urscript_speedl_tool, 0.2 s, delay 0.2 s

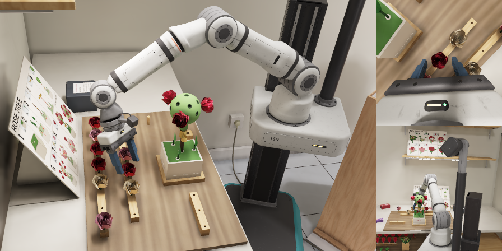R -119 784 908, 33 92 -21, -52 -2 -86, 63. Base. Camera 870, 5 57 82, 100 -8 0

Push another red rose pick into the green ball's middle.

speedl(in_tool([-0.001, 0.000, 0.003, 0.00, 0.00, 0.00]), a=5)
rq_move(109)
set_base([0.000, 0.000, 0.00])
